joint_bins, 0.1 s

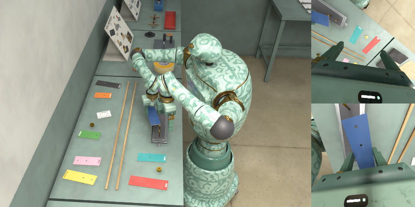R joints 97 28 -90 125 -129 110 -25, 372 -73 96, 0 1 -100, 100 -7 0, 54. L joints 139 51 -97 118 164 -123 110, 393 215 303, 0 0 -100, 0 100 0, 110. Torso joints 262. Base. Camera 747 1191 1251, -23 -74 -64, -96 29 1

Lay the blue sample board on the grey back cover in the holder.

126 125 130 124 126 130 142 102 128 128 128 128 128 128 128 255 128 128 128 128
